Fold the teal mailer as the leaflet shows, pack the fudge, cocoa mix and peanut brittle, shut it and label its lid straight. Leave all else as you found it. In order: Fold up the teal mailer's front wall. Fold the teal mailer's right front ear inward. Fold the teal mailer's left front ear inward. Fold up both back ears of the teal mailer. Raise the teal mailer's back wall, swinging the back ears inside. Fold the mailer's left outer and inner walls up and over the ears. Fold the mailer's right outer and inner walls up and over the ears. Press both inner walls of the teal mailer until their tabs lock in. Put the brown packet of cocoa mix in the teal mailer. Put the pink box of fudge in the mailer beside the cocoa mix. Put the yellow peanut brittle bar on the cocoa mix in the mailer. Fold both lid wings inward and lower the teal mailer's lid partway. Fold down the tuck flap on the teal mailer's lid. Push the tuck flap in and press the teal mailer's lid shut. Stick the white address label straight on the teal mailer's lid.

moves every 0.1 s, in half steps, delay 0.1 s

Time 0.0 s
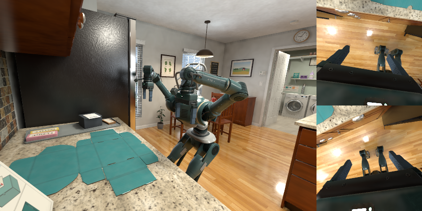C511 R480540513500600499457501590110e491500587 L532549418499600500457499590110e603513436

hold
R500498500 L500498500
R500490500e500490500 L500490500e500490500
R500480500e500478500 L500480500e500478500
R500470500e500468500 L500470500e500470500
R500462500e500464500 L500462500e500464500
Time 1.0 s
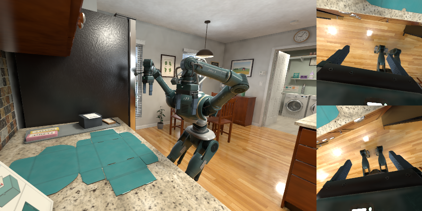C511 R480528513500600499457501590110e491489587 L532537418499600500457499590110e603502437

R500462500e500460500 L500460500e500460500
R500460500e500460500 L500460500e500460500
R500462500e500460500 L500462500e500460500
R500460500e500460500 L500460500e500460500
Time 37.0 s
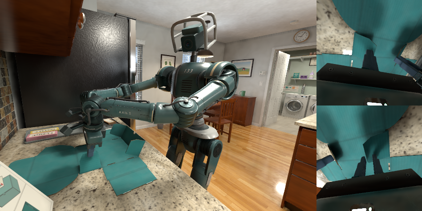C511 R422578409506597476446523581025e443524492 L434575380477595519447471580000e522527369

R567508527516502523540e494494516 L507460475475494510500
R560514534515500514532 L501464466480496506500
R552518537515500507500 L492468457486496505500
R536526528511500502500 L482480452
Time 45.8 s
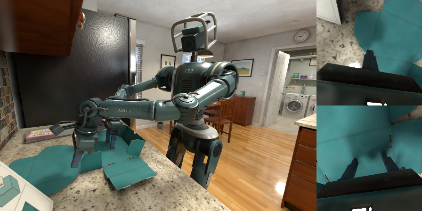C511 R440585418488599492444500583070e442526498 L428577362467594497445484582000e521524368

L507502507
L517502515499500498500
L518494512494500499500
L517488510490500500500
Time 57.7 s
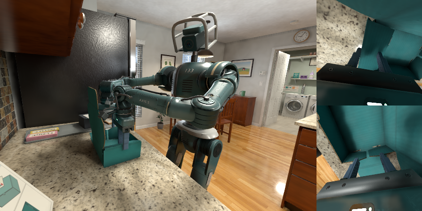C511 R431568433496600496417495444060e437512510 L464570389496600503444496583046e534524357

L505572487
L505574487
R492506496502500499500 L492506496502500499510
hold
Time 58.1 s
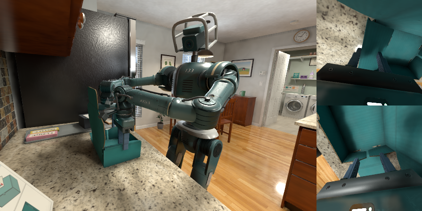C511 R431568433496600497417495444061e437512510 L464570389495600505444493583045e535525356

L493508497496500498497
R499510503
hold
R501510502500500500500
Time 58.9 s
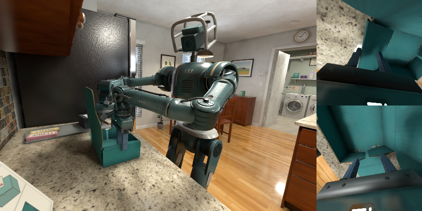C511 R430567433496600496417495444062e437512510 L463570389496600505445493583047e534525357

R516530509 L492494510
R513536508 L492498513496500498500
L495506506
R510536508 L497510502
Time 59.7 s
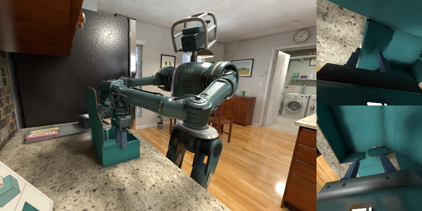C511 R431568433496600497417495444060e437512510 L462570391501600499444502583050e529524360

L502522499
L502526499
L499526498
L499518498
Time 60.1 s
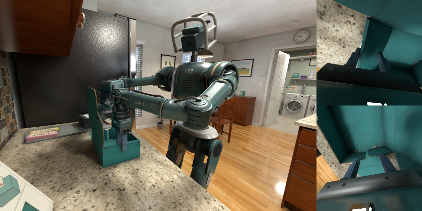C511 R431568433496600497417495444060e437512510 L463574391501600499444501583050e530526360

hold
hold
L503506493500500500490
L506512488500500500490
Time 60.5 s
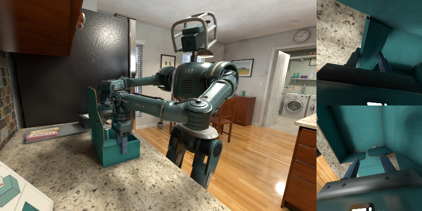C511 R431568433496600496417495444060e437512510 L463576391501600499444501583050e531527360

L506514488500500500490
L503512491500500500490
L503508493500500500489
hold
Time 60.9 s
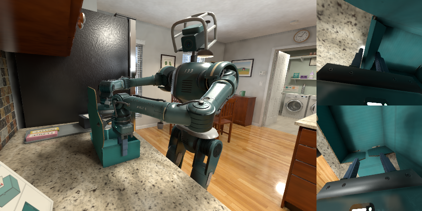C511 R431568433496600496417495444060e437512510 L464578389500600499445501583028e533528359

hold
hold
L501504494499500498471
L505506489
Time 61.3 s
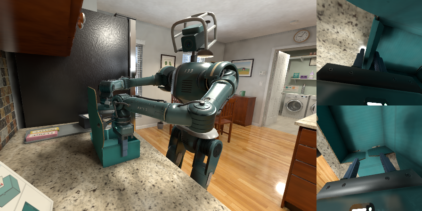C511 R431568433496600496417495444060e437512510 L465578388500600499445501583020e533528359

L505508489
L503508493
L503510493
L503512493
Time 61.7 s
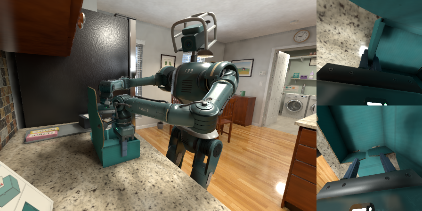C511 R431568433496600496417495444060e437512510 L465579387499600500445500584008e535528358

L503516493
L503520493498498497500
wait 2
R513510513503504498460
R517486518503510501460
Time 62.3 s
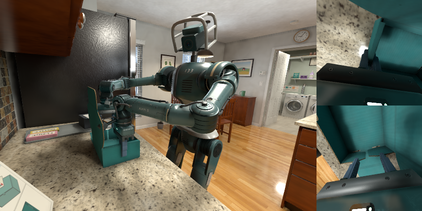C511 R432568434497600497416496445061e437512510 L465579387499600500446500584008e535528358

R509476523501528502460 L503514493
R497476531499546503460 L504508492
R491488540501558502460 L514506481
R490496546503566501460e501494533 L523506467
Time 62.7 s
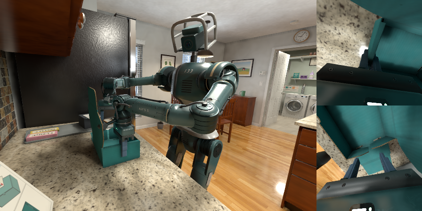C511 R433563439495600498405494468054e437511515 L465579386499600500446500584008e535528358

R488504542502570503460e502494530 L528506459
R483510539505570507460 L529506458
R477520533507570507500 L529504461
R470528528508570512500 L528504459
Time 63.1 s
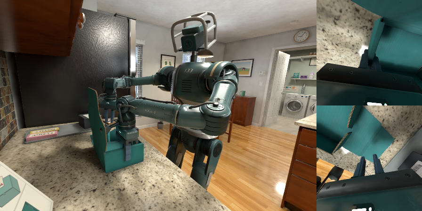C511 R428565449492599506404490527014e438511521 L472579377499600500445500583008e543527352

R471532525509570513500 L528504459e525488483
R470534523508568512500 L526506463
R463552520506568515500 L517512476
R461568517505564518500 L508520490
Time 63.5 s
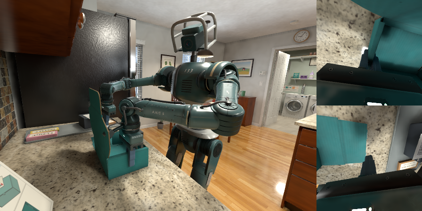C511 R422572454488598516427481566000e438514520 L476579370499600500445500583008e548526349

R472548509503540512500e501514484 L505522497
hold
hold
R499502498
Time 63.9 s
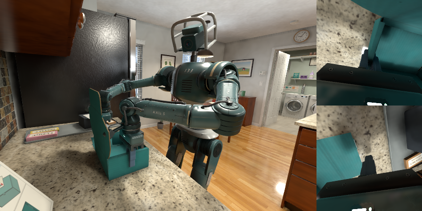C511 R418580456486597522447474581000e438517518 L476579370499600500445500583008e549526349

R497504499
R497518495
R494532492500498500500
R499534491
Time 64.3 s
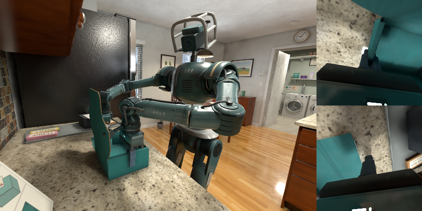C511 R417583456486597521447474581000e439519517 L476579370499600500445500583008e549526349

R502524492
R505516489
R507512485
R510514479
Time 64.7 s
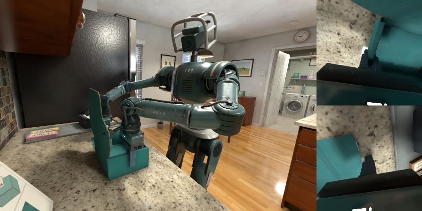C511 R418586455485596522447473580000e439520516 L476579370499600500445500583008e549526349

R515514473
L503522498
hold
hold
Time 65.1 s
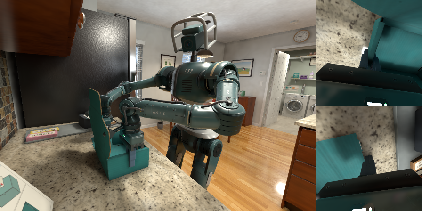C511 R418586453484596523447472580000e439520514 L476579370499600500445500583008e549526349

R506502491
R503490493
R499474498
R499460496
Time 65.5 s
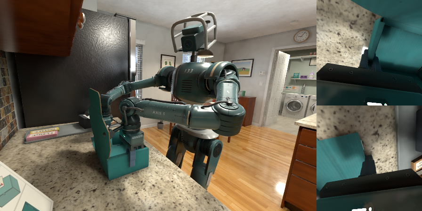C511 R419584452485597522446474580000e439520514 L476579370499600500445500583008e549526349

R503452491496500498500
R507448485494500495500
R511442478489500491500
R518436470485500489500e495472503
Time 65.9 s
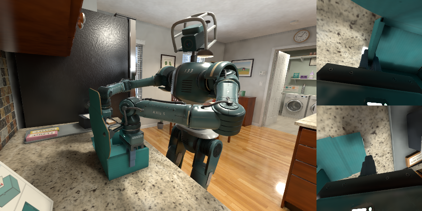C511 R421571450489598516445481581000e438515515 L476579370499600500445500583008e549526349

R524436461482500488500
R529438451482500488500
R535450442485500489500
R541462436489500491500
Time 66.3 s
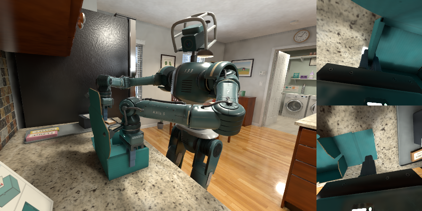C511 R427559441497600504444495583000e437511514 L476579370499600500445500583008e549526349

R542478437494500495500
R542490442
R542502444
R538510450
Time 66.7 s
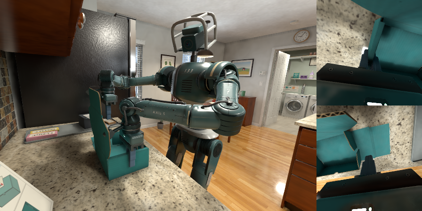C511 R437554428500600500444500583000e438511504 L476579370499600500445500583008e549526349

R522510468
R506504488
hold
hold
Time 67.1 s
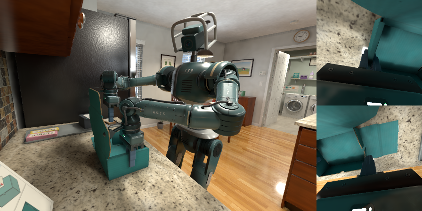C511 R441555423500600500444500583000e439511497 L476579370499600500445500583008e549526349

R474522533505500504500e495500528
R447540568512500506500e491502554
R439548581516500509500e494508558
R441548580514500510500e496508554
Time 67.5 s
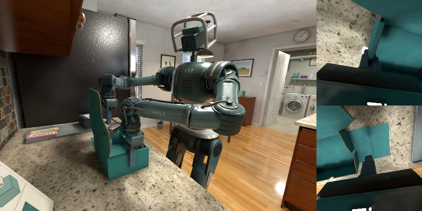C511 R432562435495600507444491583000e438512506 L476579370499600500445500583008e549526349

R443552576514500510500
R445558572516500509500
R453568559516500509500
R462574548513500508500
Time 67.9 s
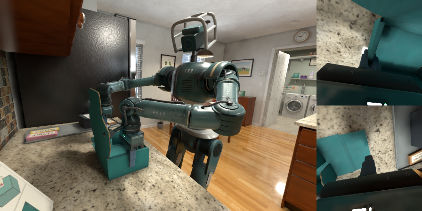C511 R421573450489598516445480581000e438514514 L476579370499600500445500583008e549526349

R478566527
R493548507504500502500
R499526496
hold
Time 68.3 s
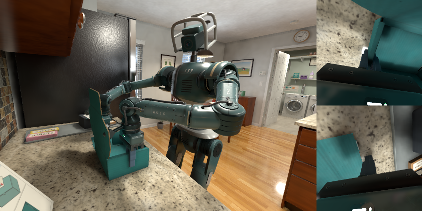C511 R418585455486597522446474580000e439519516 L476579370499600500445500583008e549526349

hold
hold
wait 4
R502504492
R505506487
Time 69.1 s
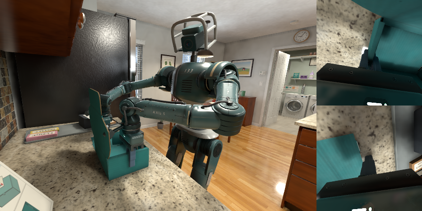C511 R418586455486597521446474580000e439520516 L476579370499600500445500583008e549526349

R509506484
R510506483500500500500
R508506487
hold
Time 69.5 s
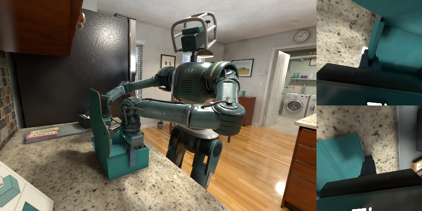C511 R419586452485596522447473580000e439520513 L476579370499600500445500583008e549526349

hold
R503496493
R504486492
R504472492e496482501
R505462489
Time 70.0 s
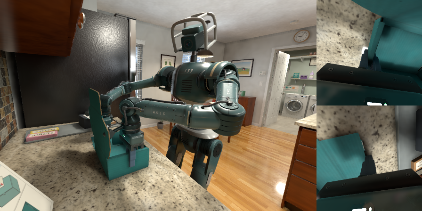C511 R419584452485596522447473580000e439520513 L476579370499600500445500583008e549526349

R507454485495500496500
R511448480491500494500
R515440473487500492500
R517438469485500489500
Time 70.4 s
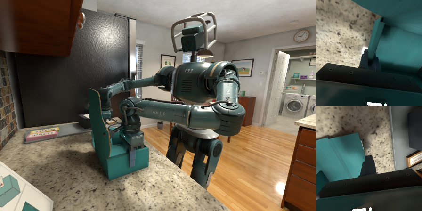C511 R421573450488598518446478582000e438514514 L476579370499600500445500583008e549526349

R513462477489498491500
hold
hold
hold
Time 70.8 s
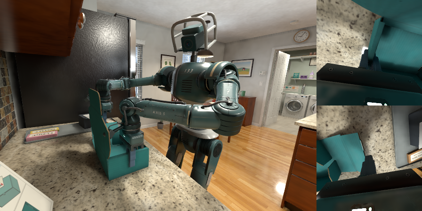C511 R423566446492599512445486582000e437513514 L476579370499600500445500583008e549526349

R515474475491500494500
R529448454483500490500
R539448440483500490500e498482472
R542462435489500491500
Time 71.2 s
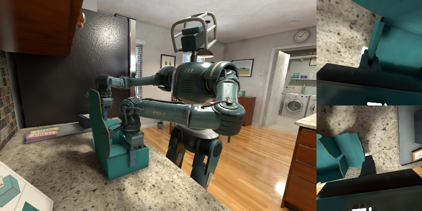C511 R427559440497600504445495583000e437512513 L476579370499600500445500583008e549526349

R543476436494500495500
R543490439
R541504443
R537510448
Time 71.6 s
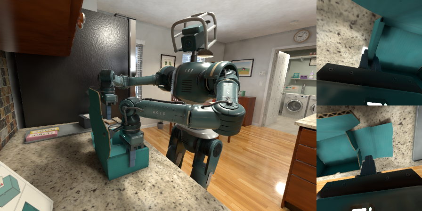C511 R438554425500600500445500583000e438510500 L476579370499600500445500583008e549526349

R522508468
R505504489
hold
hold
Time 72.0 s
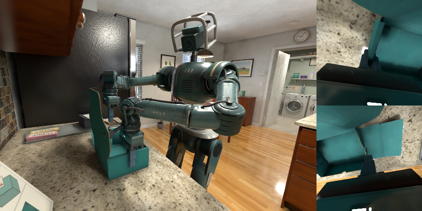C511 R441555421500600500445500583000e439511496 L476579370499600500445500583008e549526349

hold
R475510534500500500540
R451518570500500500540e487502577
R443524583499500498540
R443524580500500500540
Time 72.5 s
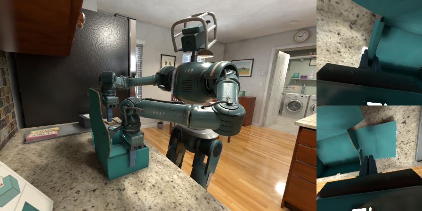C511 R436557429500600500445500583007e438511504 L476579370499600500445500583008e549526349

R445526579500500500540
R445530579502500499540
R447542575502500499536
R454554568
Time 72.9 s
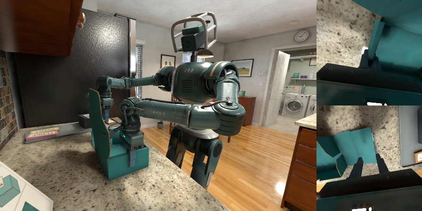C511 R423564450500600500445500583047e438514525 L476579370499600500445500583008e549526349

R462558555
R471556539e509510530
R484554519e506508515
R496546501
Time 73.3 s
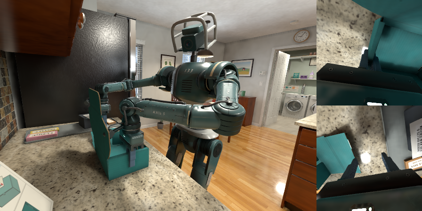C511 R415576461500600500445501583070e440517532 L476579370499600500445500583008e549526349

R505532489
R511512480
R511484478
R511458478
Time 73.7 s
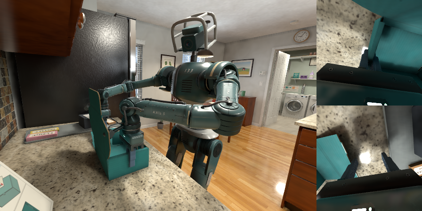C511 R417581459500600500445500583069e440518530 L476579370499600500445500583008e549526349

R515444473
R519442468
R525440459
R531438447
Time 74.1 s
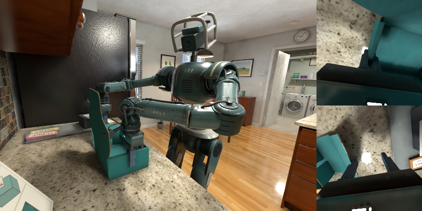C511 R420569453500600500445500583069e439514525 L476579370499600500445500583008e549526349

R541440433
R546446422
R548464421e496482427
R546484422e501488431
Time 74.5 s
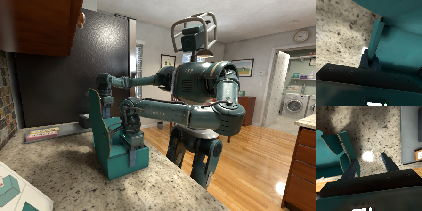C511 R429557441500600500445500583070e437512515 L476579370499600500445500583008e549526349

R545502428e506502435
R543514432e509504436
R535522445
R527526455
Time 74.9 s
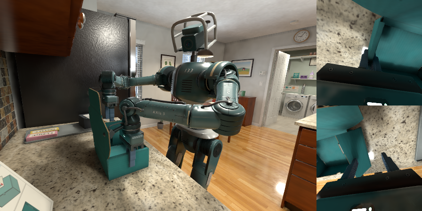C511 R440556424500600500445500583070e439511497 L476579370499600500445500583008e549526349

R519532465
R515534475
R505534487
R499534496
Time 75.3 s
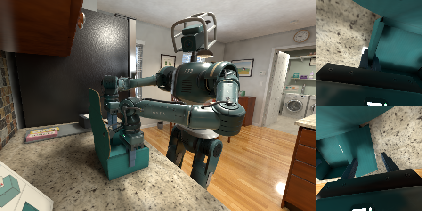C511 R444563417500600500445500583070e441514492 L476579370499600500445500583008e549526349

R497530499
R499524498
R499520498
hold
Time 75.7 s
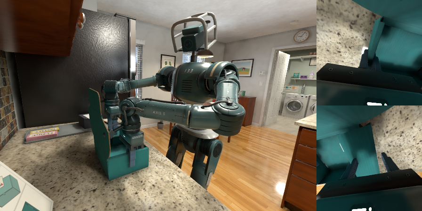C511 R444567417500600499445501583069e441516493 L476579370499600500445500583008e549526349

hold
hold
hold
R500516493494500495481
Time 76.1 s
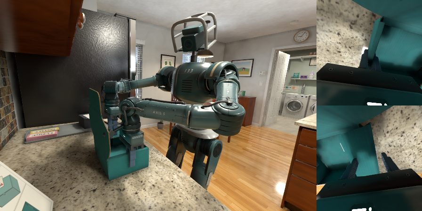C511 R444567417501600499445501583069e441516493 L476579370499600500445500583008e549526349

R503518486485500489500
R506516484490500492500
R506516484
R508516480508500504500
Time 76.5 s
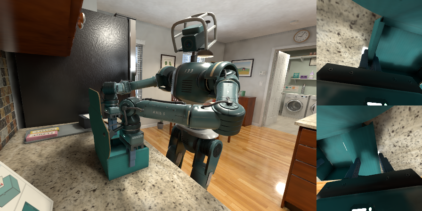C511 R446569415506599491445511583051e441519494 L476579370499600500445500583008e549526349

R505516487513500508500
R502514492510500508500
hold
hold
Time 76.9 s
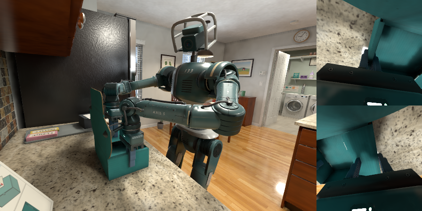C511 R447569413502600496445505583051e442518490 L476579370499600500445500583008e549526349

hold
hold
R496520498504500502500
R496530498
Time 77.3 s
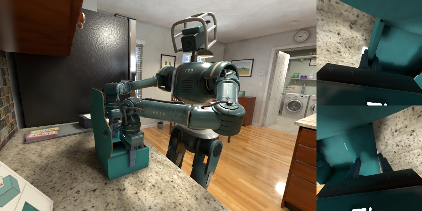C511 R447569412502600496444504583051e442518489 L476579370499600500445500583008e549526349

R496538501507500503500
R496546501
R496546501
R496544501507502503500
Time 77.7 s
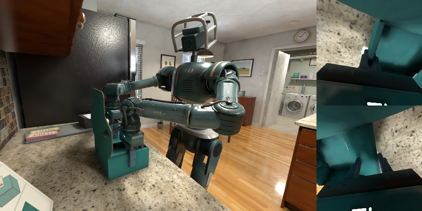C511 R447570412501600497444503583050e443519489 L476579370499600500445500583008e548526349

hold
hold
hold
hold
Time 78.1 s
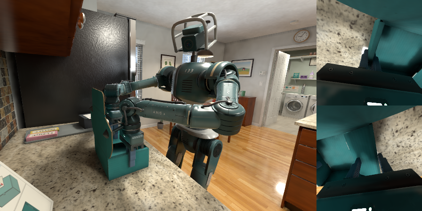C511 R447571412501600497444503583050e443519489 L476579370499600500445500583008e549526349

hold
hold
hold
hold
